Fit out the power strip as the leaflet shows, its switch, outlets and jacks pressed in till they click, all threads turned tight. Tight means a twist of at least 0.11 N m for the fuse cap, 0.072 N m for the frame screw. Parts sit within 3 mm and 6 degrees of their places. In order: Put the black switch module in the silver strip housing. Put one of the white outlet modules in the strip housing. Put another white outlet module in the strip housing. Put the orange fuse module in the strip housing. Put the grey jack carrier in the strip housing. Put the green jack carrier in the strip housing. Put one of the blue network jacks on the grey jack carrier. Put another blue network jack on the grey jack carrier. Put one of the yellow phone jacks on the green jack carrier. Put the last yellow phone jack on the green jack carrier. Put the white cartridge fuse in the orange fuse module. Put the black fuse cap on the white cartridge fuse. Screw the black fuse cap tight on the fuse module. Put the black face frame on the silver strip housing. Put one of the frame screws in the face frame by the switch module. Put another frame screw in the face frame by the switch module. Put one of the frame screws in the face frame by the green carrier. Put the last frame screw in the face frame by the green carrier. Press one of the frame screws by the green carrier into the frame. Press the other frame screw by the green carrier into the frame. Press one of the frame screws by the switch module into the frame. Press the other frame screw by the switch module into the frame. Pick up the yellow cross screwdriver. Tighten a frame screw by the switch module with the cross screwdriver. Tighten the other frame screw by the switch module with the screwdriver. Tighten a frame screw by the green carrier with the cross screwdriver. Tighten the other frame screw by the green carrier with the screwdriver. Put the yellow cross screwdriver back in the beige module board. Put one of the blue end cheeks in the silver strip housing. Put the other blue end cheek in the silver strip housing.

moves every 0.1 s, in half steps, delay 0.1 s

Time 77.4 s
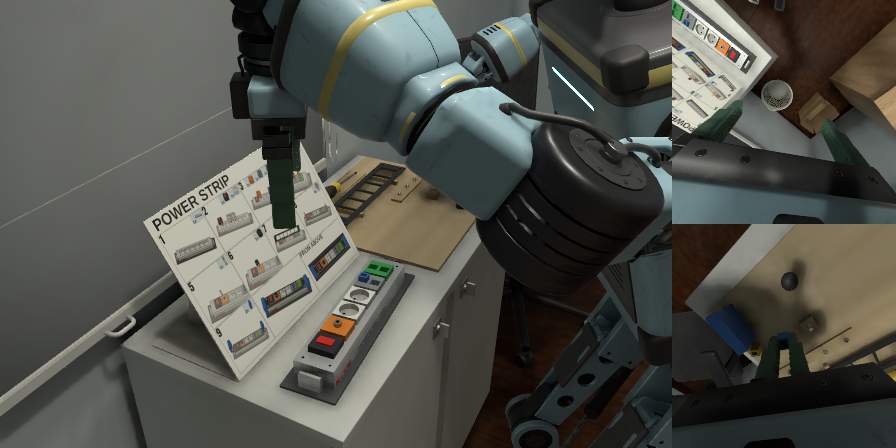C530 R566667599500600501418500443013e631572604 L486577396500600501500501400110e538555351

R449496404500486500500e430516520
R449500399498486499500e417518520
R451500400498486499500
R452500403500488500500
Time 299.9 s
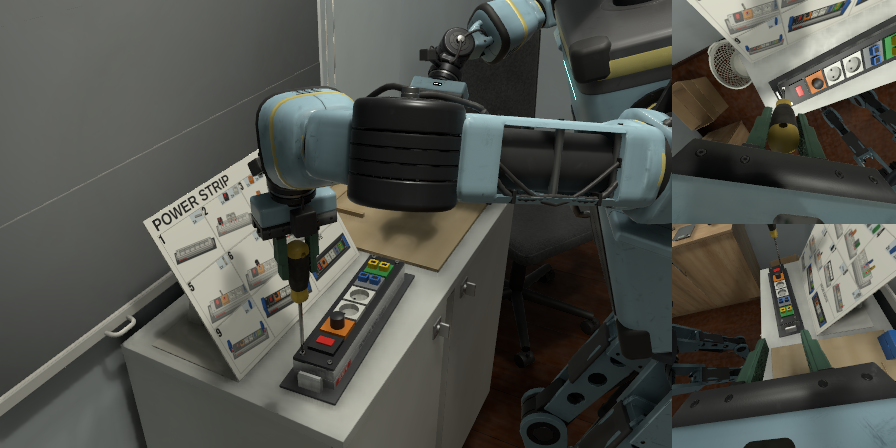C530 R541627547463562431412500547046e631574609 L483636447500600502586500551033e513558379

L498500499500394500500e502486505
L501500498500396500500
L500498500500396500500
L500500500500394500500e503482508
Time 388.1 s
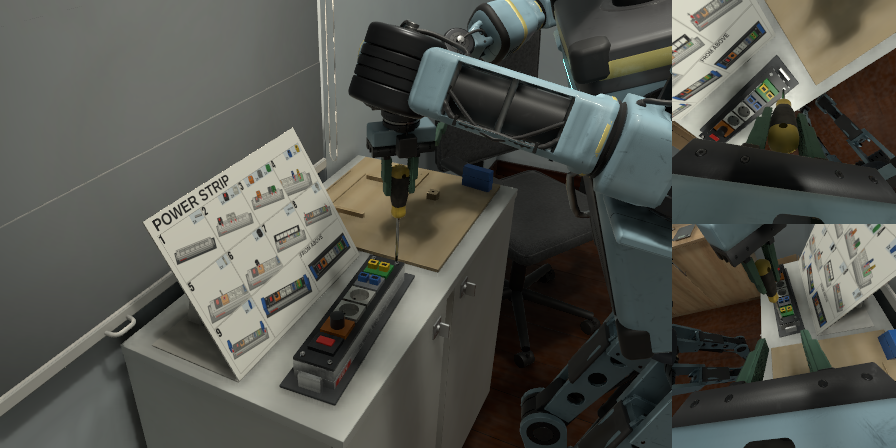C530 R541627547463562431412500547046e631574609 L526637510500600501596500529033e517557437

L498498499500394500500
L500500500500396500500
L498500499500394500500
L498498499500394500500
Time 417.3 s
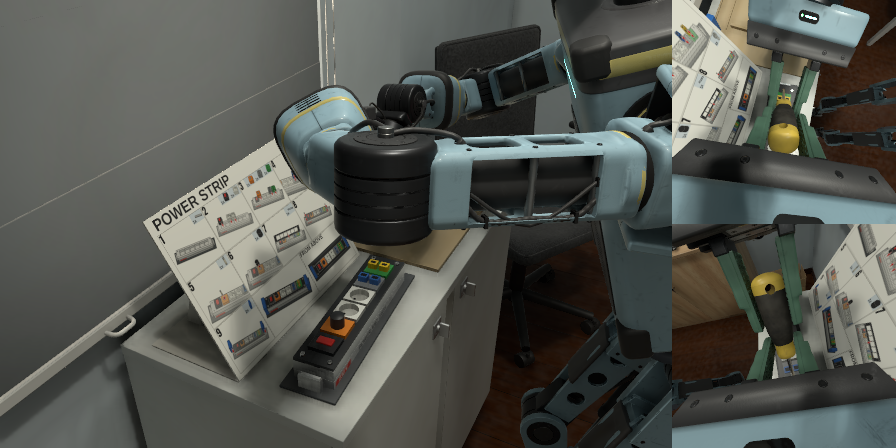C530 R508635493463563431412500547027e578618586 L507629489527582551588501453033e509570388

L500500500
R500498500
L497490492499504502504
L490472480497512505500
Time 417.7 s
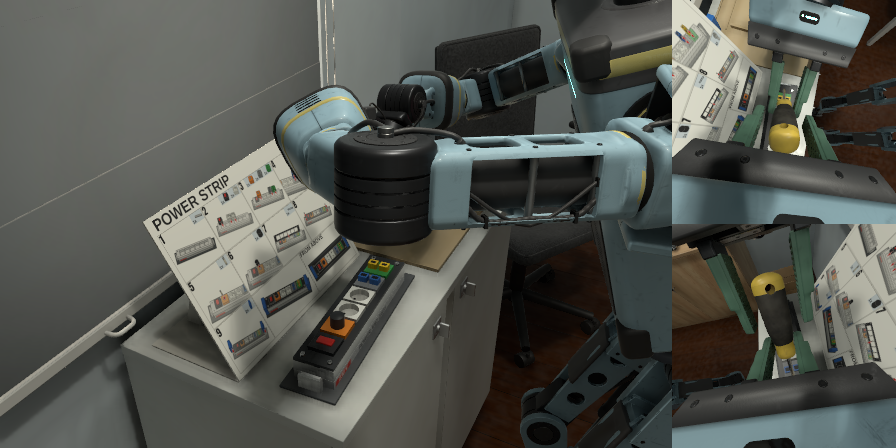C530 R508635493463563431412500547027e578618586 L507629489527582551588501453054e509570388

L484450468495520511507
L479434456493526514500
R499500515503500499500 L475430446493530514506e510460480
R498504541508500497500 L472438439493532514500e510464478
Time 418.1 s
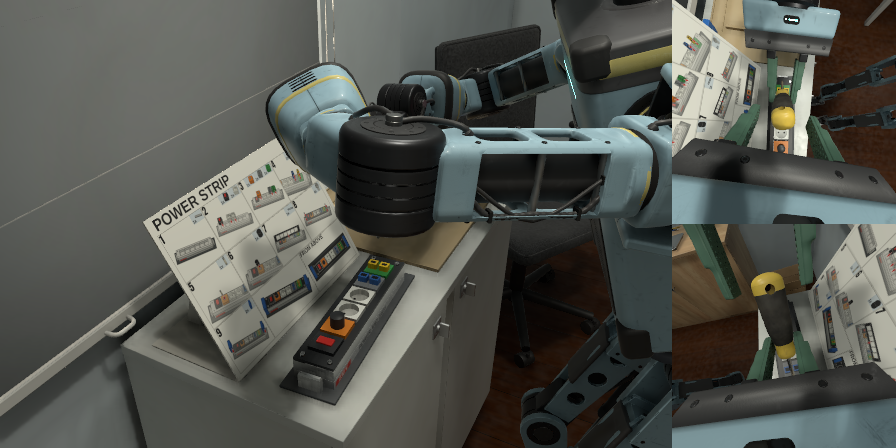C530 R508635493463563431412500547027e578618586 L503619483527586544580505441065e511564385

R495506571514500494500 L468444433493532514507e511470477
R494506595518502491500 L465448430493532514500e511474477
R491506609520502490500 L466448428493532514507
R493510615521502488500 L464450427491532514500
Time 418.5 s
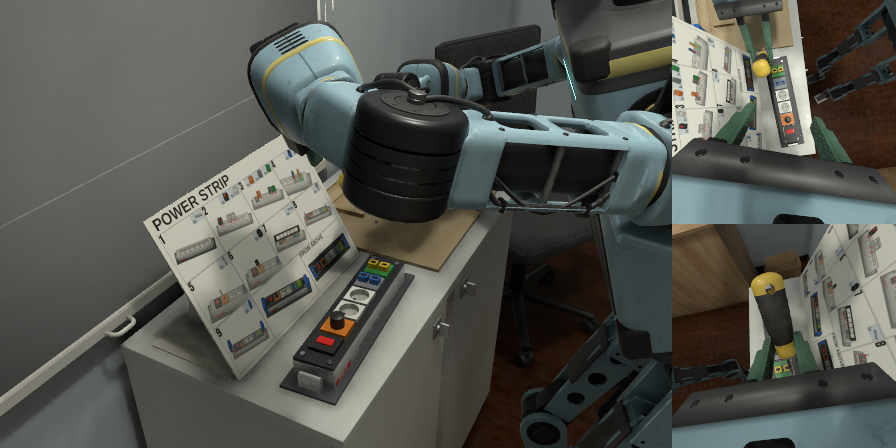C530 R507636507466570438412499548027e582612592 L497606468527590533563510423078e513557379

R491510615523502489500 L465452430491530514505
R491516614523502489500 L470458439493528514500
R492520612522502491500 L473464447493530514504
R494524613523502489500 L473464449492532516500
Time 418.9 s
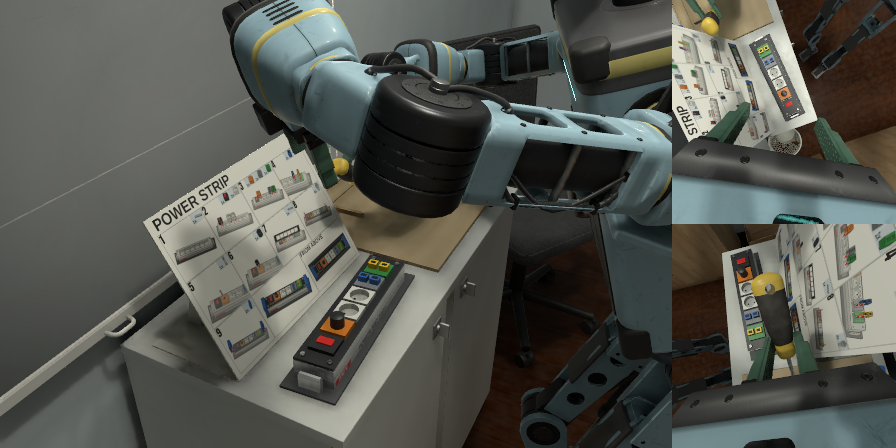C530 R505638532471582451413498549027e586605598 L490596453523595523542511410090e516553375

R494528613523502489500 L476468453492530516504e511476492
R493534610523502489500 L475470455493530514500
R494540608523502489500 L476470453491532514504
R493542606522502491500 L476468453491532514500
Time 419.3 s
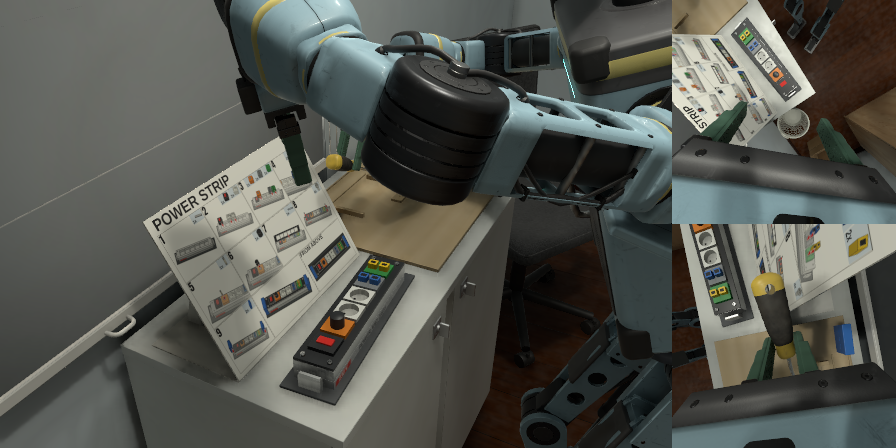C530 R504645557477591466413497550027e588601600 L484588442516598513518510402098e518549373

R493548606522502491500 L475466455492530516505
R495552602523502489500 L475468455492530516500
R496552600523502489500 L476470457493530514503
R494554599522502491500 L479472461494526513500
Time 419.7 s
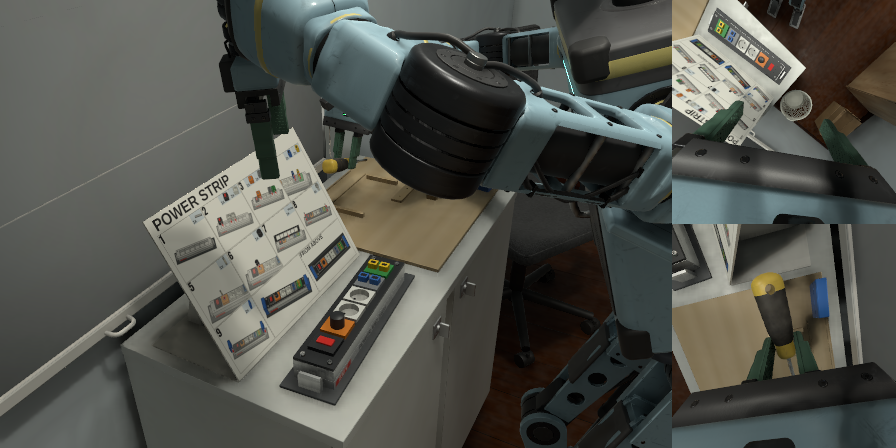C530 R502655580485597481414496550027e587601600 L479581432507600504494505400107e520547370

R494556599522502491500 L484480472496518509500
R495556598522502491500 L493492488
R494556581520502492500 L498500499499502502500
R494558553513502495500
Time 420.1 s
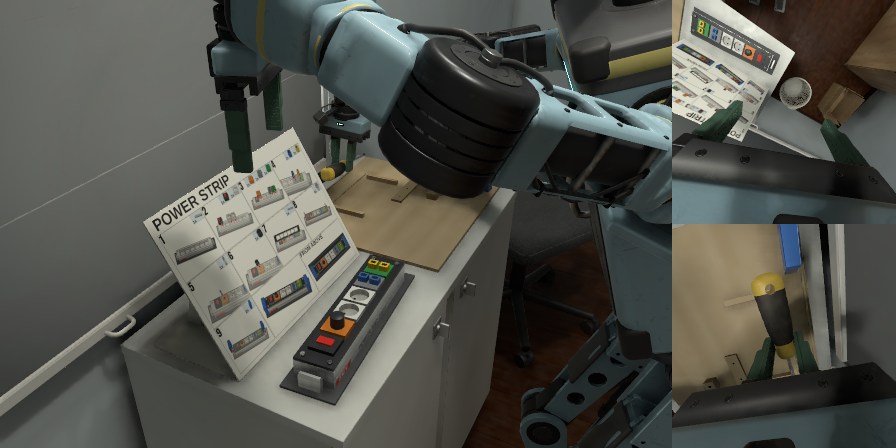C530 R501667602492600497414494551027e581602596 L476577426501600501479501402110e521545369

R495556524 L500500500
R497550507
R496540500
R497530501
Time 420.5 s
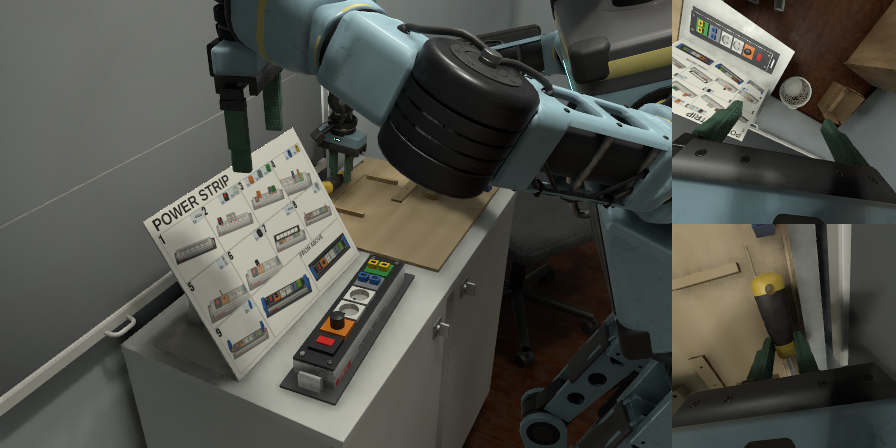C530 R500679610494600503414493551027e576606592 L476577426500600500479500402110e521545368

R498518499
hold
hold
hold
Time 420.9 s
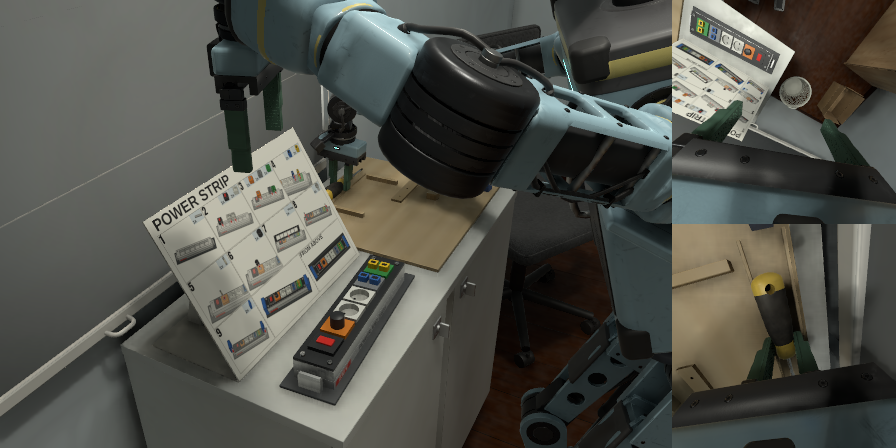C530 R500683610494600503414493551027e575608590 L476577426500600500479500402110e521545368

R500500500501500498500
R500500500501500498510
hold
hold
hold
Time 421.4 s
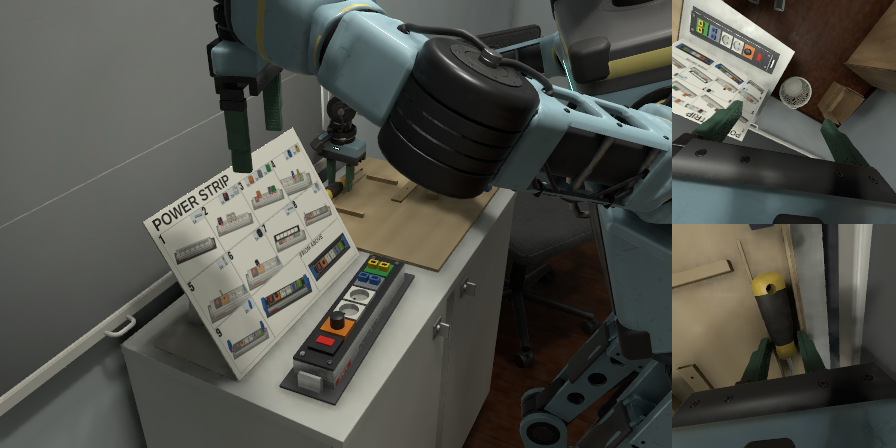C530 R500683610495600504414494551037e575608590 L476577426500600500479500402110e521545369

R498496499
R501474498498500499500
R506446496497500496500
R518422491496500494500
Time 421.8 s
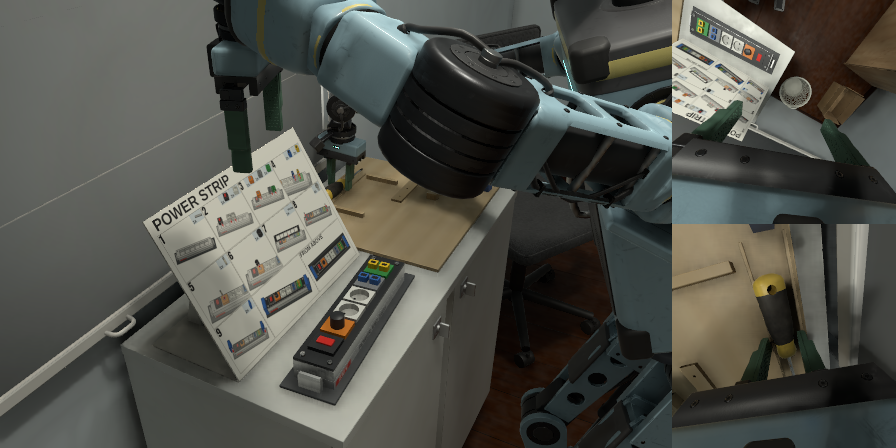C530 R500681610495600503414494551037e575607591 L476577426500600500479500402110e521545369

R528414483496500494500
R530428484496500494500
R527450486
R513474491497500496500
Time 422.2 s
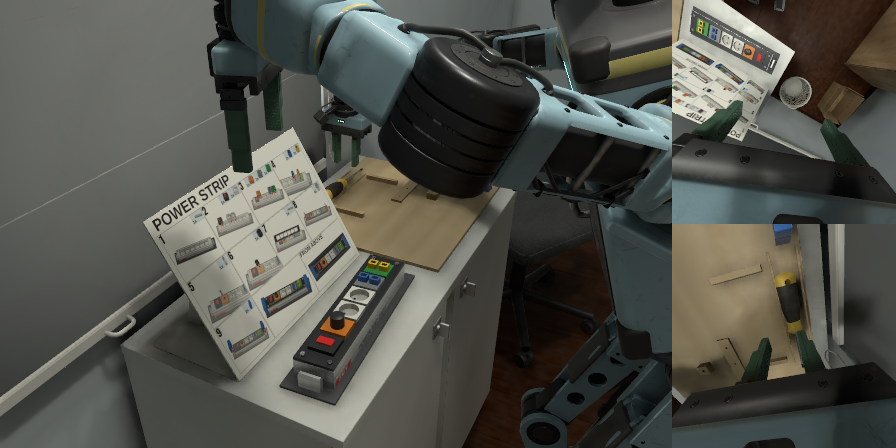C530 R505664607499600501414499551037e581600597 L476577426500600500479501402110e521545369

L500500500
R500500500
hold
R504500497
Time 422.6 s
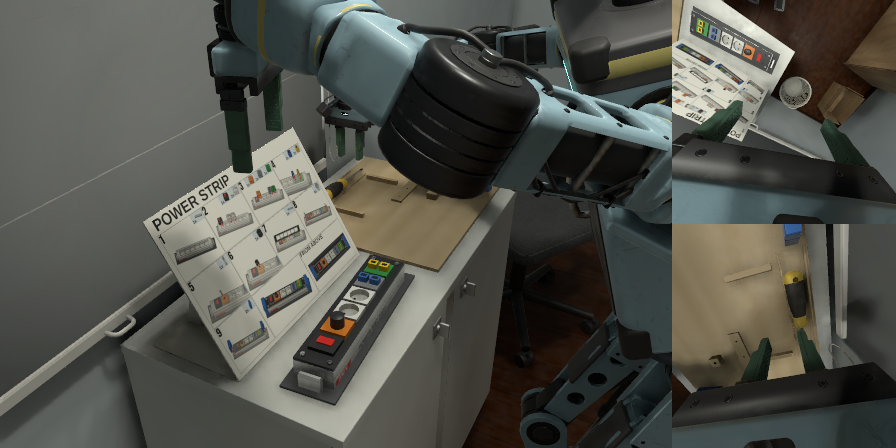C530 R507661606500600500414500551037e583599598 L476577426500600500479500402110e521545368

R513500477
R525500457
R538498436
R546500424e539494517
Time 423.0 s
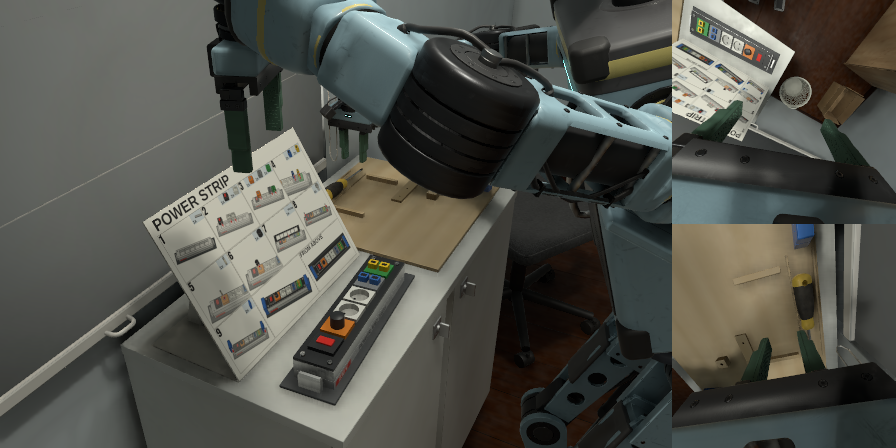C530 R510661601500600500414500551037e586599600 L476577426500600500479500402110e521545368

R539500432
R529500450
R515502474
R504500491
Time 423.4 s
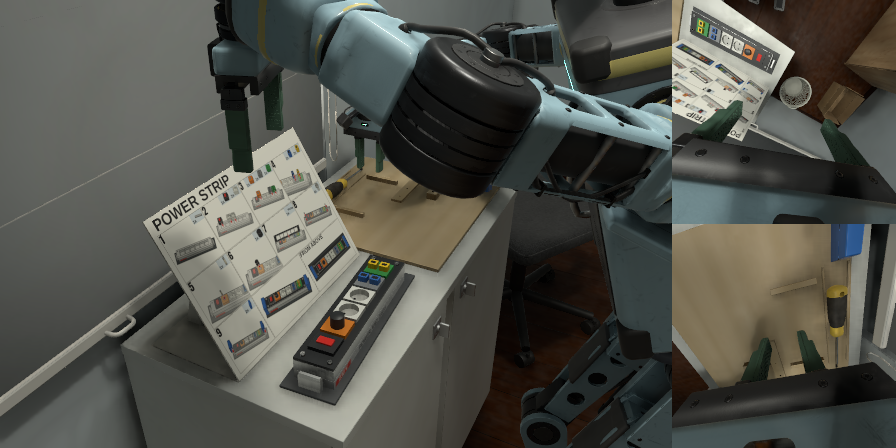C530 R518661587500600500414500551037e592598602 L476577426500600500479501402110e521545368

hold
hold
hold
B501504500
B504511500
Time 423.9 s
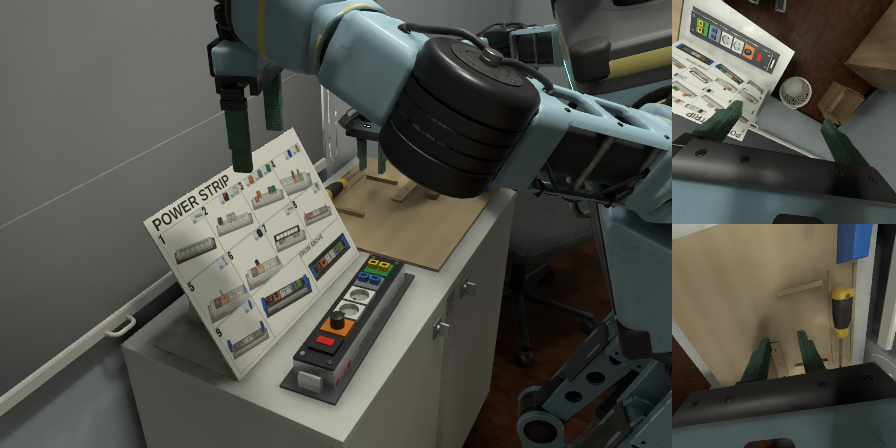C530 R519661586501600500414501551037e593598602 L476577426500600500479500402110e521545368

B507519499
B509526499
B511530498
B511532498
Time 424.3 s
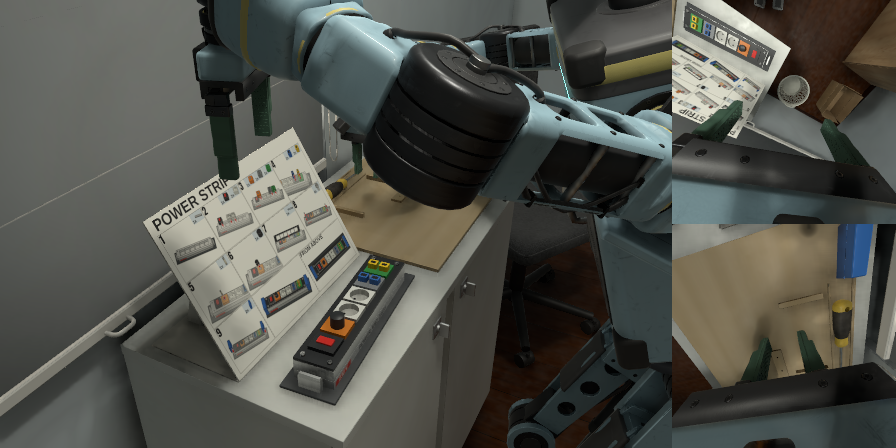C530 R515661579501600500414501551037e589598596 L471577420500600500479500402110e517545362

B511531498
B510528499
B508523499
B506517499
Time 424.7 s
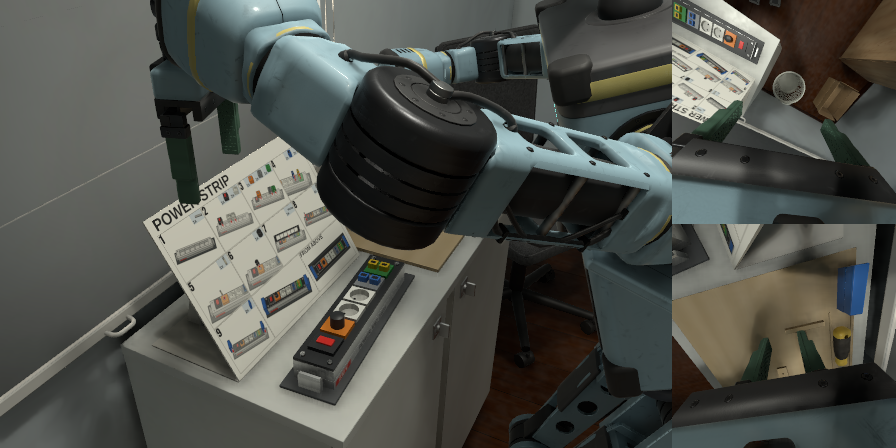C530 R508661567501600500414501552037e582598584 L463577408500600501479501402110e509545350

B503509500
hold
R503502504499500502500
hold
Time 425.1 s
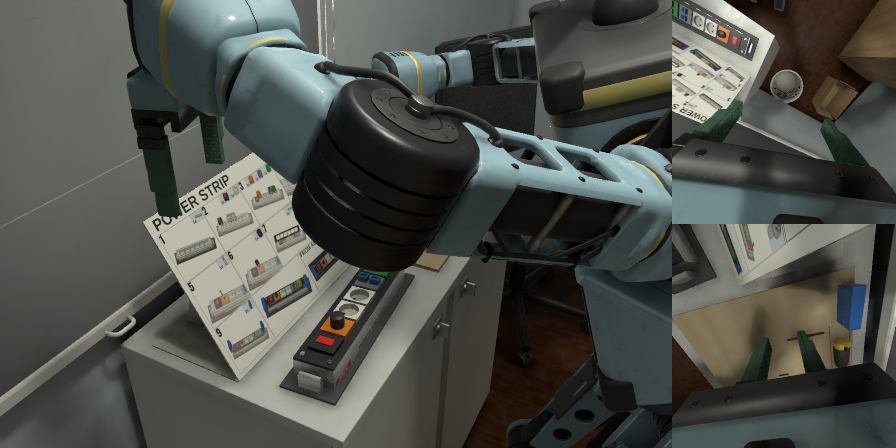C530 R505661563501600500414501552037e579598579 L461577403500600501479501402110e506545346

hold
hold
hold
hold
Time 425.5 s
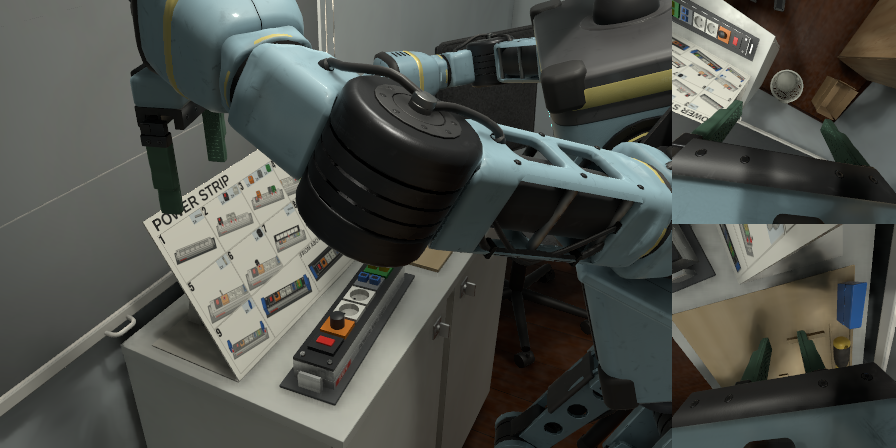C530 R506661563500600500414500552037e580598580 L461577404500600500478500402110e506545346

hold
R491500505502486501504
R481500511503470499509
R478500514503464499500
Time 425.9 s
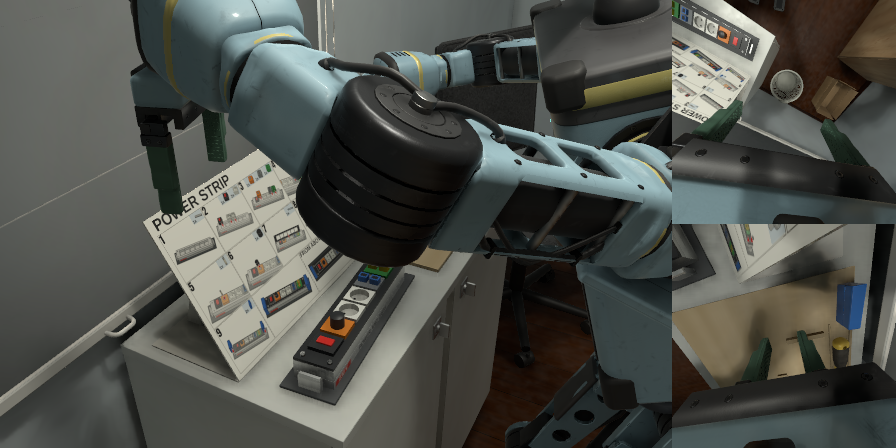C530 R505661564500600500412500548040e579598580 L461577404500600500478500402110e506545346

R478502514504464500505
R478502514504462500500
R478500514503462499505
R478500514504464500500
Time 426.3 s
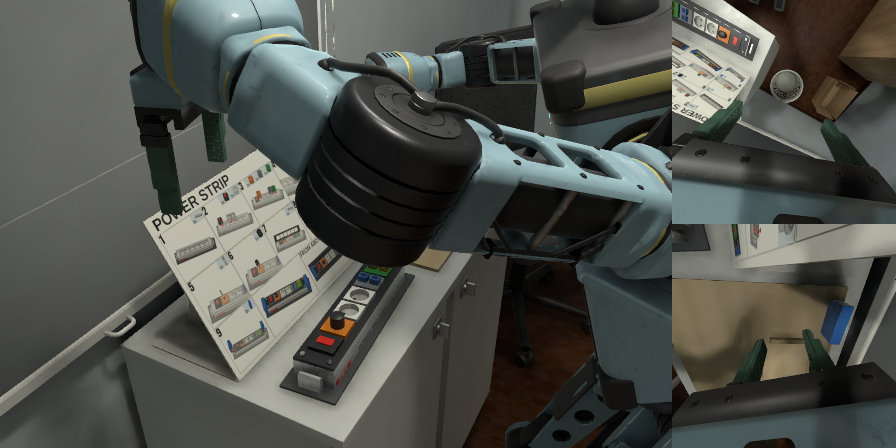C530 R500661567500600503402499522051e575599578 L461577404500600500478500402110e506545346

R476502513504464500505
R476502513504462500500
R477500515504462500505
R478500514503464499500
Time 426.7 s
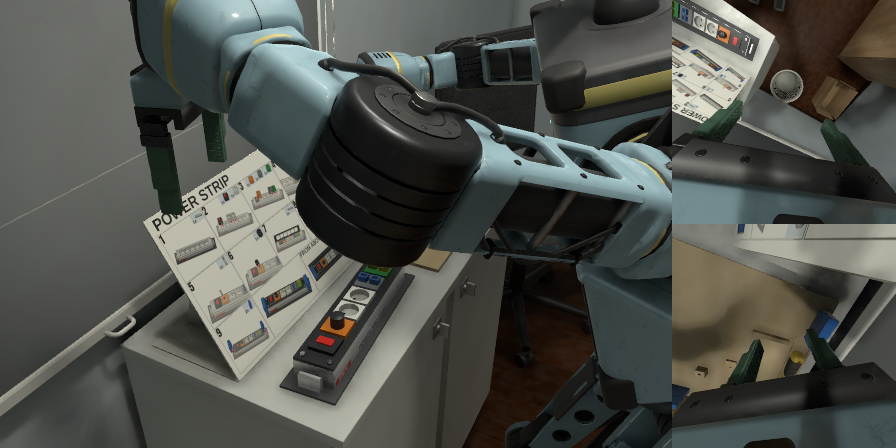C530 R495661570499600506400500493061e571599576 L461577404500600500478500402110e506545346

R476500513500464500504
R476500513500462500500
R477502511502462501505
R478502514502464501500
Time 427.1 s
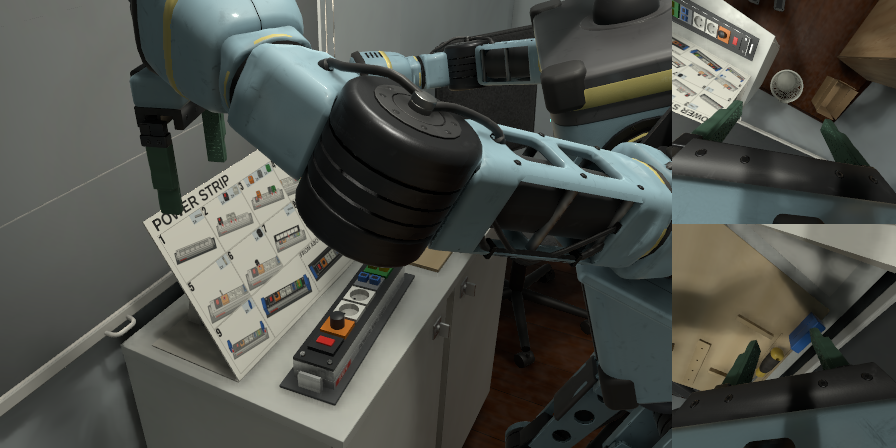C530 R490661573498600506406500465070e567598574 L461577404500600500478500402110e506545346

R478500514500464500505
R477500511500462500500
R477502511500462500505
R477502511500462500500
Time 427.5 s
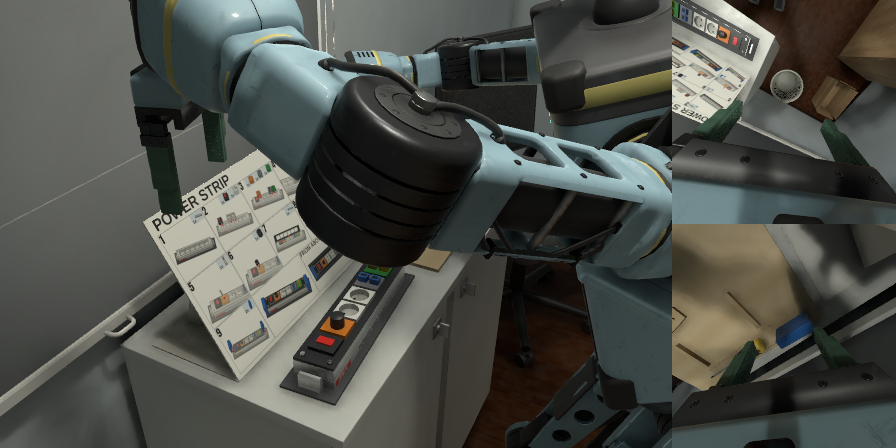C530 R484661576496600505420500440080e563598572 L461577404500600500478500402110e506545346

R479502512500464500503
R482506509500470500500
R487512509502476501500
R491514505
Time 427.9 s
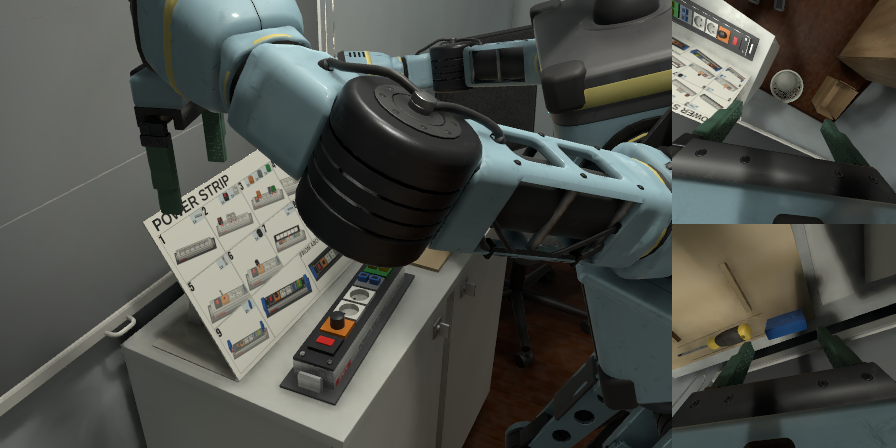C530 R480662578495600504439500421088e558598569 L461577404500600500478500402110e506545346

R496514503500496500500
R499510502
hold
R501502498
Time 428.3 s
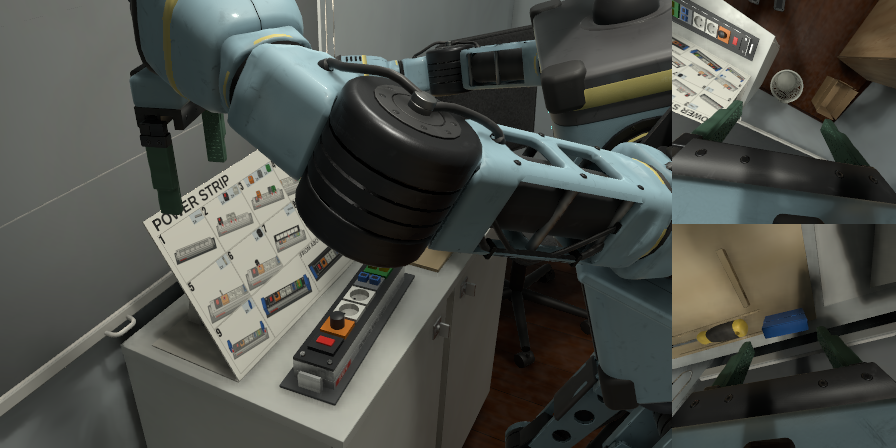C530 R479665579494600504444500417088e557599568 L461577404500600500478500402110e506545346

hold
R500500500
hold
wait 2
R499518497
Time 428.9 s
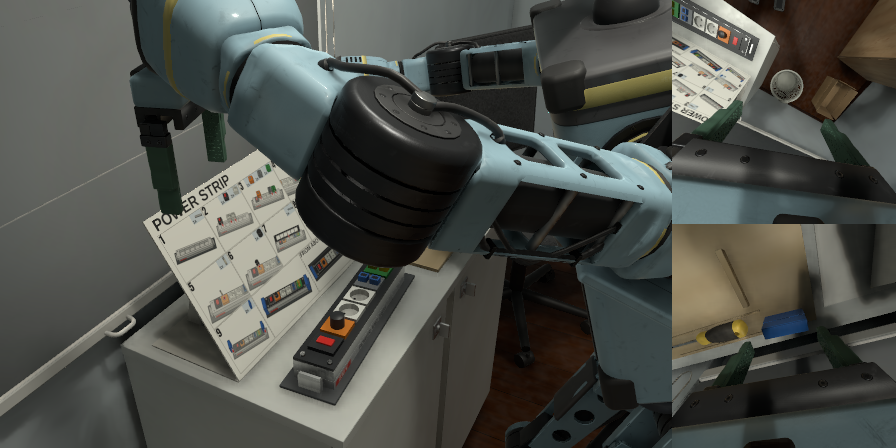C530 R479665579494600504443500418088e557599568 L461577404500600500478500402110e506545346

R500538496
R500544496
R500540500
R500538500
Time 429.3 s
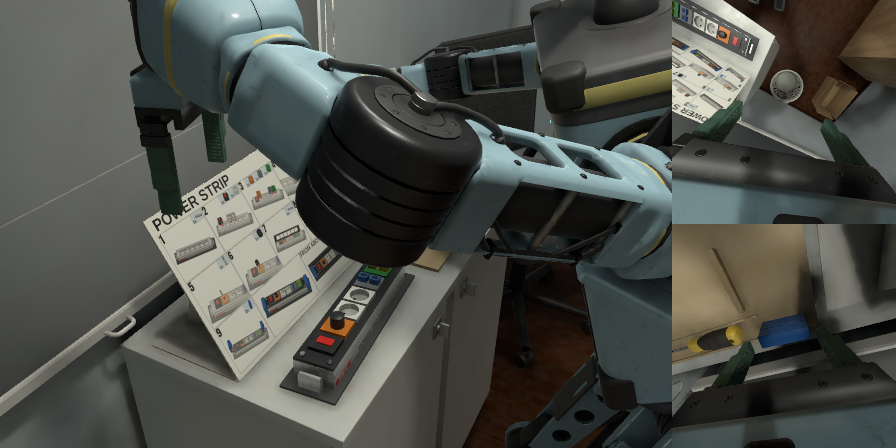C530 R479672578494600504444500417088e556601566 L461577404500600500478500402110e506545346

R500534500
R500520500
hold
hold
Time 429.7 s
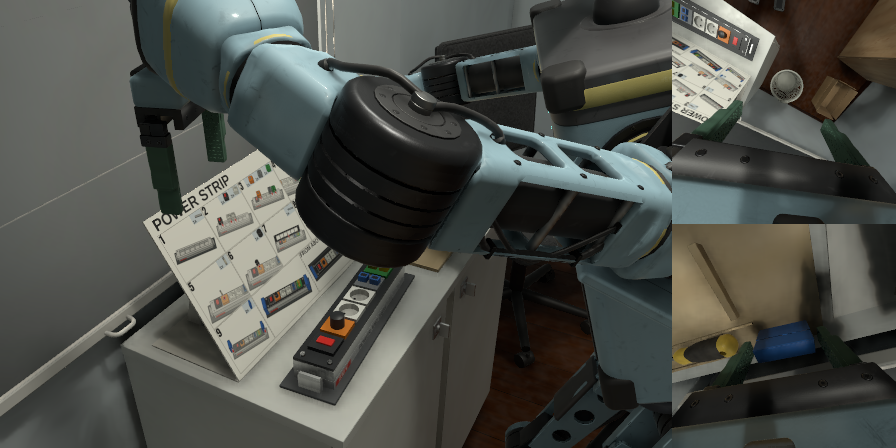C530 R479678578494600504443500418088e555604564 L461577404500600500478500402110e506545346

R500498500500500500460
R500500500500500500460
R500500500500500500460
R500500500500500500460
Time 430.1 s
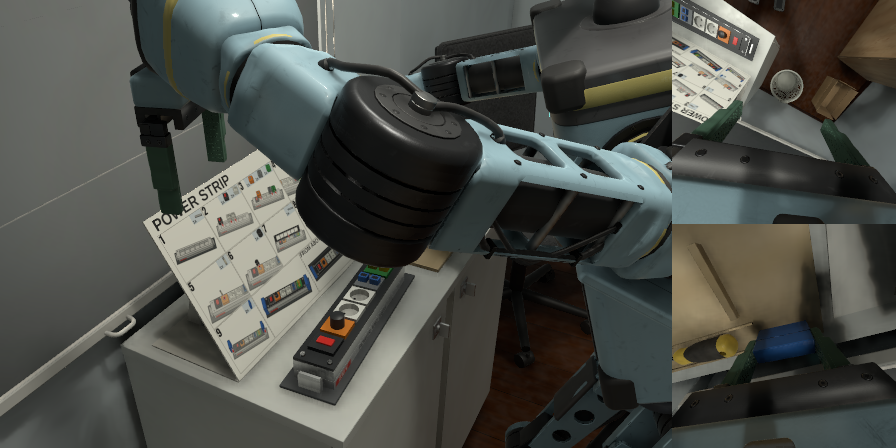C530 R479678578494600504443500417072e555604564 L461577404500600500478500402110e506545346

R500496500500500500490
R500474500500500500490
R500446500500500500490
R505418498
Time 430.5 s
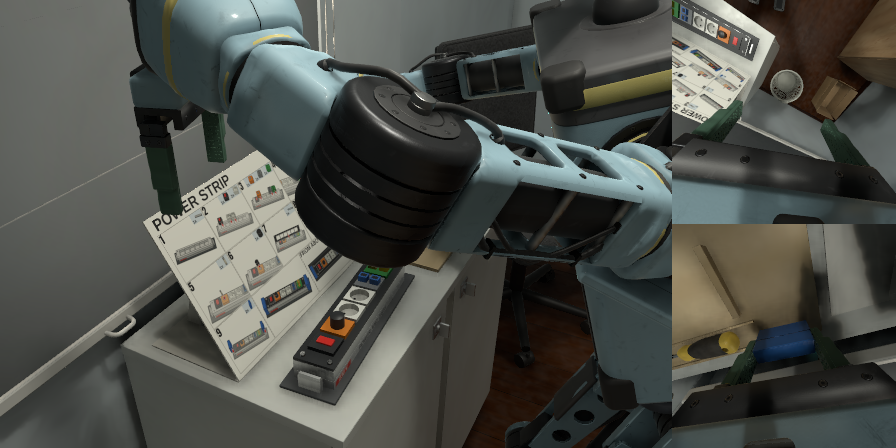C530 R478674578494600504444500417071e555603565 L461577404500600500478500402110e506545346

R517408493500504500500
R548436479500512500500
R579472465500522500500
R595494460498526499500
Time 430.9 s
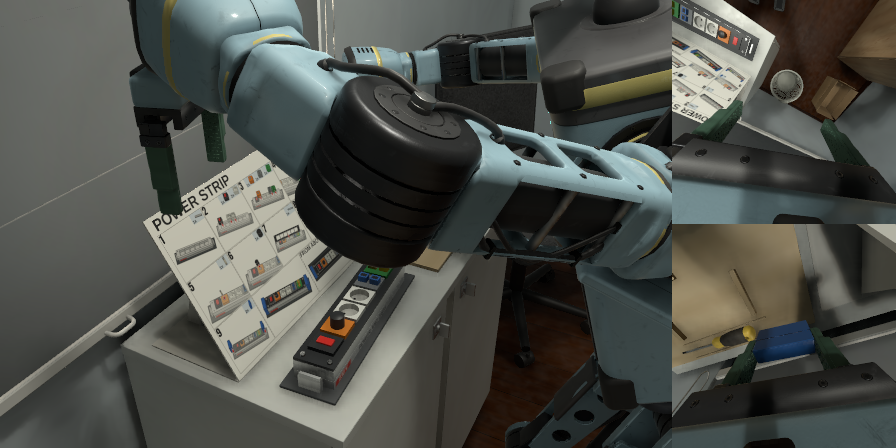C530 R486659574494600505438500421071e563596573 L461577404500600501478501402110e506545346

R600498455498528499500
R597500447498530499500
R589500436498530499500
R571502419498532499500
